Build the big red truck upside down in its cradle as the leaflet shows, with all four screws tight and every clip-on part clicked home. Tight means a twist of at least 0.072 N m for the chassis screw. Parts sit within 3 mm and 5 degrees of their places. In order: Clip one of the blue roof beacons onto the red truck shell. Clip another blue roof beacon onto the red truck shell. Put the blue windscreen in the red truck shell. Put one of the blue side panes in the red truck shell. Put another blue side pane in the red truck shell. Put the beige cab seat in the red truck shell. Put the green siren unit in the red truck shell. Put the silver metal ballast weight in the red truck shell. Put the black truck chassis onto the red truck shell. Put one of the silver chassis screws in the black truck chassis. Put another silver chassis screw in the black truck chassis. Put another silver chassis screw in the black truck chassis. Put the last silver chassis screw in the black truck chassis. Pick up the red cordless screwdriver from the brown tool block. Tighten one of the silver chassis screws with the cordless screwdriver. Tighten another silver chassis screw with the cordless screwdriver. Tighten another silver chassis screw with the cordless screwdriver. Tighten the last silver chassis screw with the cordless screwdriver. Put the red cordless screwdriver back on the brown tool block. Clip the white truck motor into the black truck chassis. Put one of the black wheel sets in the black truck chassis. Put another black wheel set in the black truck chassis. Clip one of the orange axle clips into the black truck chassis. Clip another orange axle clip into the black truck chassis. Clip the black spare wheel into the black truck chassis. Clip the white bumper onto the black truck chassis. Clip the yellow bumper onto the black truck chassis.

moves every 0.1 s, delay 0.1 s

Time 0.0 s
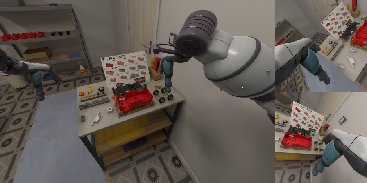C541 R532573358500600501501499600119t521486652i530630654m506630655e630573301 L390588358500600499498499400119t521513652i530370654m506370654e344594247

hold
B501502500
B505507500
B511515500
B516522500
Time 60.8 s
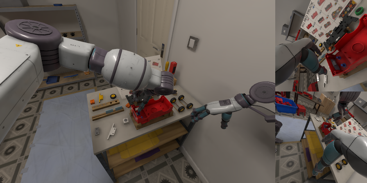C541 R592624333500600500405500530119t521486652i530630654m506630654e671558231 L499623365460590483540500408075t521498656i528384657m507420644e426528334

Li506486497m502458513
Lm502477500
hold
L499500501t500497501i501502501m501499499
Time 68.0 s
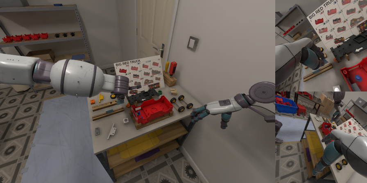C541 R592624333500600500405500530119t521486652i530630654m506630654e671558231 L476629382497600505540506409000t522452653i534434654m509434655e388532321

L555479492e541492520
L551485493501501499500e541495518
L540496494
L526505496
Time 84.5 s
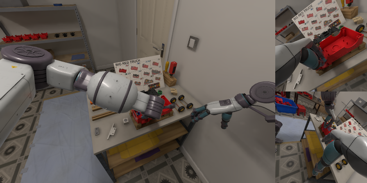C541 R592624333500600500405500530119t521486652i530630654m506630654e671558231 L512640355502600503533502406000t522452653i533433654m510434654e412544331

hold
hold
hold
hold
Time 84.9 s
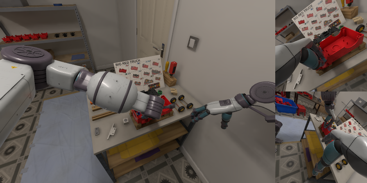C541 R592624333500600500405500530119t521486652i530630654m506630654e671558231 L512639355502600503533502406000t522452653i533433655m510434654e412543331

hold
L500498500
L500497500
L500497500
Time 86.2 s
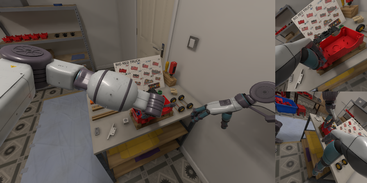C541 R592624333500600500405500530119t521486652i530630654m506630654e671558231 L512639355501600501533500406000t522452653i533433655m510434654e412543331

L500501499
L500502499
L500504499
L500506500
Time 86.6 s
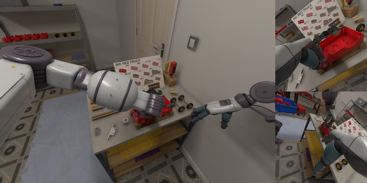C541 R592624333500600500405500530119t521486652i530630654m506630654e671558231 L512640355501600501533500406000t522451653i533432655m510434654e412544331

L501506500
L500506500
L500506500
L500506500
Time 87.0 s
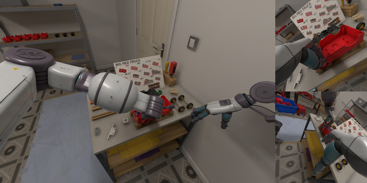C541 R592624333500600500405500530119t521486652i530630654m506630654e671558231 L512642355501600501533500406000t522452653i533433655m510434654e413546331

L500505500
L500504500e500499500
hold
L500500500
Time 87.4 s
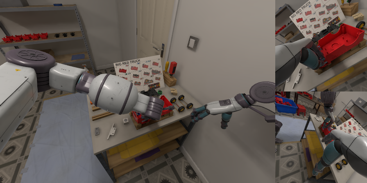C541 R592624333500600500405500530119t521486652i530630654m506630654e671558231 L512644355501600501533500406000t522451653i533432655m510434654e413546332

hold
hold
hold
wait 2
Lt500491497i499505498m499505498
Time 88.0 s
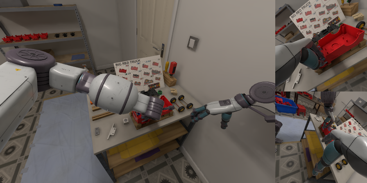C541 R592624333500600500405500530119t521486652i530630654m506630654e671558231 L512643355501600501533500406000t522452653i533432655m510434655e413546331

Lt500498500i500501500m500501500
Lt500501500i500499500m500499500
hold
Lt500501499i500499499m500499499
Lt500501500i500499500
Lt500504500i500496500m500496500
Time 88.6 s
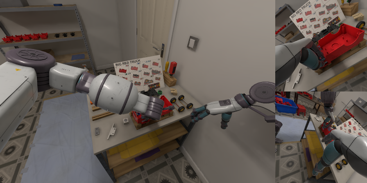C541 R592624333500600500405500530119t521486652i530630654m506630654e671558231 L512644355501600501533500406002t522454653i533430654m510432654e413546331

Lt500507500i500494500m500492500
Lt500507500i500496500m500493500
Lt500503500m499496500
Lt500499500
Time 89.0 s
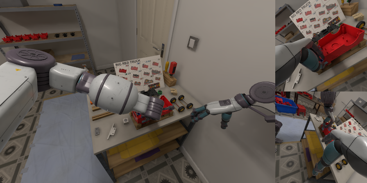C541 R592624333500600500405500530119t521486652i530630654m506630654e671558231 L512644355501600501533500406015t522460653i533425655m510425654e413546331

hold
Lt500499500
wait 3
Ri501500500
Ri502500500m501500500
Ri503500500m503500500
Ri503500500
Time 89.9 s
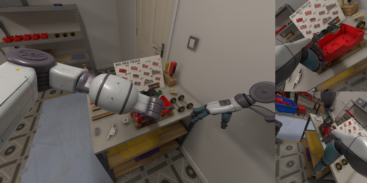C541 R592624333500600500405500530119t521486652i531629654m506630654e671558231 L512644355501600501533500406013t522459653i533425655m509425654e413546331

hold
hold
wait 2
R499501510500508500500t500502501i500495501m500497500 L499491500
R497502522500518500500t500506501i500491501m500494500 L499481500
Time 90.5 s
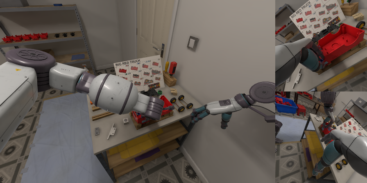C541 R592624333500600500405500531119t521486652i534629654m509630654e670558231 L512643355501600501533500406013t522459653i533425655m509425654e413545331

R495503533500527500500t500509501i500489500m500491500 L498472500500501499500
R494505539500532499500t500511501i500489500m500489500 L495469498499503499500
R493505542500534499500t500511501i500490500m500489500 L481470492499510500500e468476489
R493504543501535499500i500490500m500489500 L465475486500518501500e448474479
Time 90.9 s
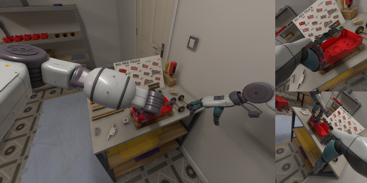C541 R589626347500600498425501566101t522496653i534615655m509619654e668566238 L510632354502600500530500404013t522459653i533425655m509425654e405538329

R493503541501534499500i500490500m500489500 L451483480500525500500e430477466
R492503540502534499500t500501498i500495500m500490500 L444489477500528500500e419483454
R493505540501533498500t500505499i500496500m500495500 L442497476500529500500e418490445
R494505540501532498500t500508499m500496500 L444501477500529500500e422493438
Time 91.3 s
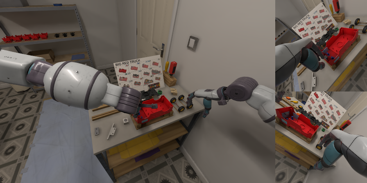C541 R587628364499600497465502594083t522503654i534605655m509606654e662578249 L490625346501600501494501400013t522459653i533426655m509425654e375530312

R494506541501533499500t499500500m500499500 L444508477499530500500e425498430
R494506542501534499500t500509500i500494500m500493499 L443512477499530500500e433502425
R494506543500535498500t500502500i500501500m500499500 L451519479499525500500e448510435
R493507543500535498500t500504500i500501500 L465524485500518500500e465523452
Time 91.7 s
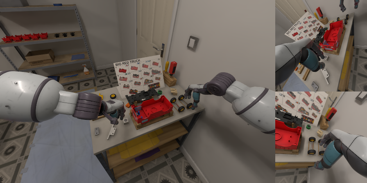C541 R585630381498600497512503599071t521510653i534601655m509602654e649591266 L467628336500600500454500411013t522459653i533426655m509425654e348531284

R493508544500535498500t500501500 L481521492499510500500e480522472
R494509544500535498500 L492511499e492511488
R494508544500535498500 Le498501497
R494509542500535498500
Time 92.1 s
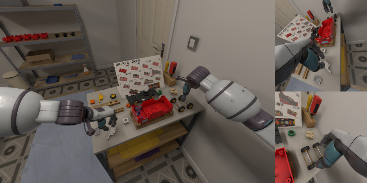C541 R582633399496600497558504581071t521512653i534603655m509603654e629600286 L460635333500600500443500418013t522459653i533426655m509425654e343537276

R493508542500535498500
R493510542500535498500
R493511543500535498500
R494513542500534498500e435484547 L500500500
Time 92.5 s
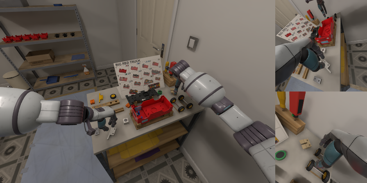C541 R580637417495600498590505543071t522512653i534603655m509603654e604600306 L460635333500600499443500418013t522459653i533426655m509425654e343537277

R494513535500530498500e441479540
R496511527500524498500
R497509519501517499500
R498508513501511499500
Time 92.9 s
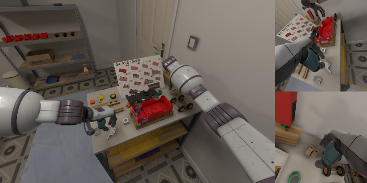C541 R578642431495600498600505504071t522512653i534603655m509603654e582591319 L460635333500600499443499418013t522459653i533426655m509425654e343537276

R499508508501507499500
R499506505501504499500
R500505503501502499500
R500504501
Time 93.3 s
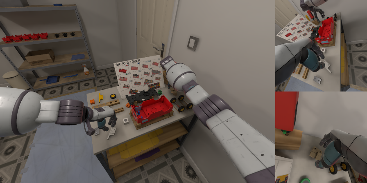C541 R577645434495600499600505495071t522512653i534603655m509603654e576588322 L460635333500600499443500418013t522459653i533426655m509425654e343537276

hold
R500501500
hold
hold
R502507502500502500500
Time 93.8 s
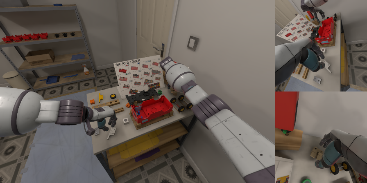C541 R577646434496600500600504495071t522512653i534603655m509603654e575589322 L460635333500600499443500418013t522459653i533426655m509425654e343537276

R504515504500503500500
R502517503
R501513501
R500510500
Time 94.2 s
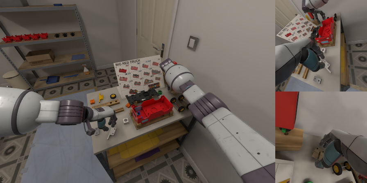C541 R578651435495600500600505492071t522512653i534603655m509603654e572588323 L460635333500600499443500418013t522459653i533426655m509425654e343537276

R500508500
R500505500
hold
hold
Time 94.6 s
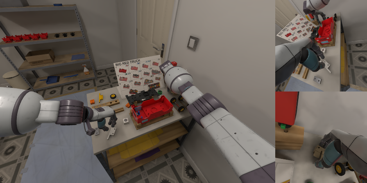C541 R578654435496600500600504492071t522512653i534603655m509603654e571588324 L460635333500600499443500418013t522459653i533426655m509425654e343537276

hold
Rt500502500i500498500m500498500
Rt500505500i500495500m500495500
hold
Rt500504500i500495500m500495500
Rt500504500i500495500m500495500
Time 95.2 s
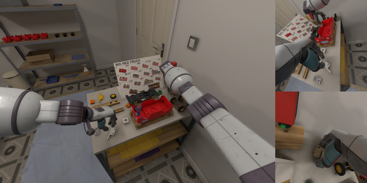C541 R578654435496600500600504492062t522516653i534599655m509599654e571588323 L460635333500600499443500418013t522459653i533426655m509425654e343537276

Rt500504500i500495500m500495500
Rt500504500i500495500m500495500
Rt500504500i500495500m500495500
Rt500499500i500495500m500495500
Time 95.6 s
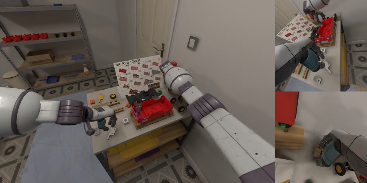C541 R578654435496600500600504492053t522520653i534593655m509593655e571588323 L460635333500600499443500418013t522459653i533426655m509425654e343537276

Rt500504500i500499500m500499500
Rt500511499i500497500m500497499
Rt501519497i499495499m500495498
Ri499493499m500493498
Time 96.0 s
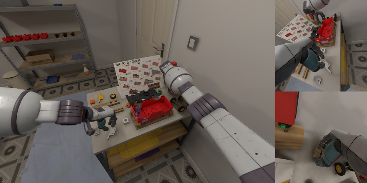C541 R578654435496600500600504492051t522521654i534592655m509592655e571588323 L460635333500600499443500418013t522459653i533426655m509425654e343537276

Rt501518497i499490498m500490497
hold
hold
R500491500
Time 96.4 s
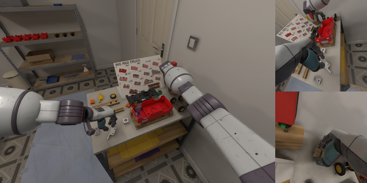C541 R578654435496600500600504492049t522522653i534592655m509592654e571588323 L460635333500600499443500418013t522459653i533426655m509425654e343537276

R499481500
R497470497
R492465492500498500500
R482462482500496500500
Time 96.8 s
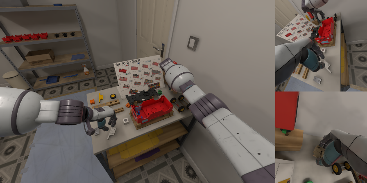C541 R577645434496600501600504492049t522522653i534592655m509592654e576589322 L460635333500600499443500418013t522459653i533426655m509425654e343537276

R472464473499494500500e524514487
R471473472499493500500e526506490
R474481476499494501500e533485497
R477487478499495501500e536469502
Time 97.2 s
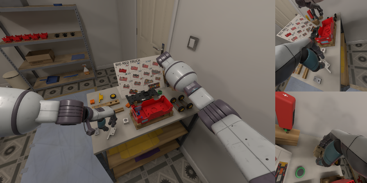C541 R567632424497600501600503501049t522522653i534592655m509592654e587591318 L460634333500600499443500418013t522459653i533426655m509425654e343537276

R477488476498495501500e534463503
R469487468498493501500e531462503
R460486460498491502500e527462502
R455487455498490502500e520465502
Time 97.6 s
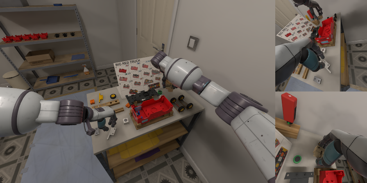C541 R555627412497600501599503510049t522522653i534592655m509592654e601576319 L460635333500600499443499418013t522459653i533426655m509425654e343537276

R453489454498490502500e513464505
R453494454498490501500e506461508
R454497455498490501500e499456510
R453500455498490501500e491452512
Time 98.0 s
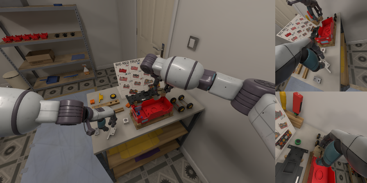C541 R536623393497600501597503525049t522522653i534592655m509592654e604560322 L460634333500600499443500418013t522459653i533426655m509425654e343537276

R454504455497490501500e485453513
R460509461497492501500e481461512
R468512469498493501500e481471509
R478514478498495501500e486487506
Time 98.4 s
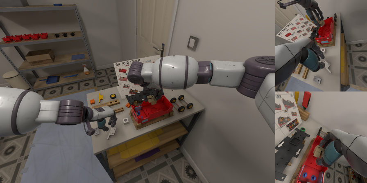C541 R518626376496600499593504537049t522522653i534592655m509592654e597544326 L460634333500600499443500418013t522459653i533426655m509425654e343537276

R486514486499497501500e491500504
R493514492
R495511496499499501500t502517497
R498509498
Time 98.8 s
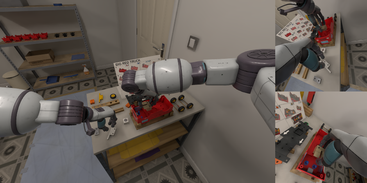C541 R513631370496600498591505541049t522522653i534592655m509592654e594545327 L460634333500600499443500418013t522459653i533426655m509425654e343537276

R499507499
R500505500
hold
R500502500
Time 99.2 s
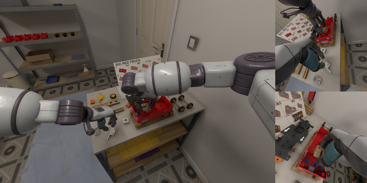C541 R513634370495600497591505541049t522522653i534592655m509592654e594546327 L460634333500600499443500418013t522459653i533426655m509425654e343537276

hold
hold
hold
R500503500
R499507500500501500500
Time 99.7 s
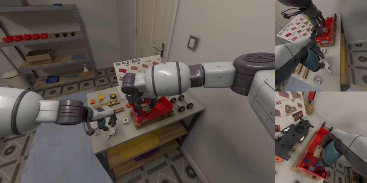C541 R512634370495600498591505541049t522522653i534592655m509592654e594547327 L460634333500600499443500418013t522459653i533426655m509425654e343537276

R499508499
R500506500
R501503500
hold
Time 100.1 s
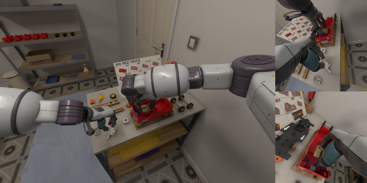C541 R512637369495600497591505540049t522522653i534592655m509592654e593549327 L460634333500600499443500418013t522459653i533426655m509425654e343537276

R500500500
hold
hold
R500502500
R500504500
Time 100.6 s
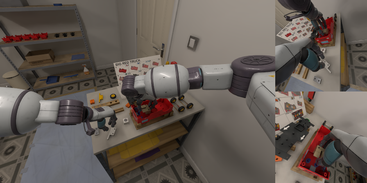C541 R512638369495600498591505540049t522522653i534592655m509592654e593549327 L460634333500600499443500418013t522459653i533426655m509425654e343537276

R500506500
R500506500
R500506500
R500505500e499499500
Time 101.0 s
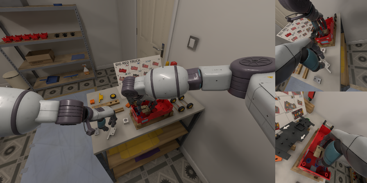C541 R512640369495600498591505540049t522522653i534592655m509592654e593550327 L460634333500600499443500418013t522459653i533426655m509425654e343537276

R500505500
R500505500
R500506499
R500505500
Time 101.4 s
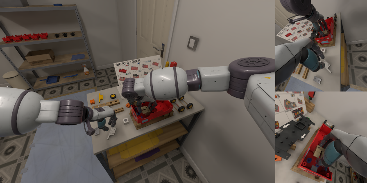C541 R512642370495600497591505540049t522522653i534592655m509591654e592551328 L460635333500600499443500418013t522459653i533426655m509425654e343537276

R500505500
R500505500
R500503500
hold
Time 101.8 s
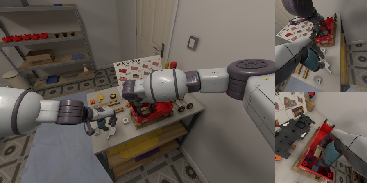C541 R512644370495600497591505540049t522522653i534592655m509591654e592552328 L460635333500600499443500418013t522459653i533426655m509425654e343537276

hold
Rt501509499i500495499m500496499
Rt500501500i500499500m500499500
Rt500499500i500501500m500501500
hold
Rt500499500i500501500m500501500
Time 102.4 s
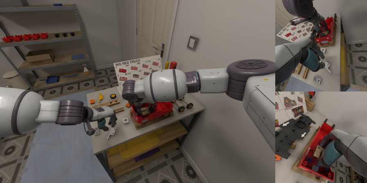C541 R512644370495600498591505540054t522519653i534593655m509593654e592552328 L460635333500600499443500418013t522459653i533426655m509425654e343537276

Ri500502500m500501500
Rt500496500i500506500m500506500
Rt500494500i500508500m500508500
Rt500496500i500506500m500506500
hold
Rt499501500
